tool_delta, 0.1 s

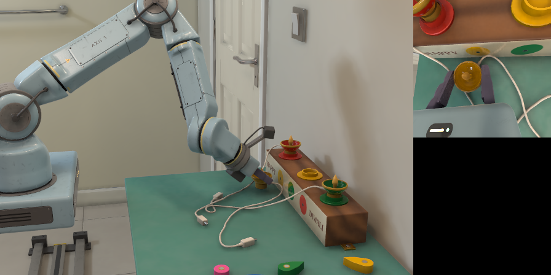R 136 492 1208, 71 65 27, 36 0 -93, 49. Camera 533, 0 31 95, 100 1 0

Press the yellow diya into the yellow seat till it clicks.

R515502480491500508488
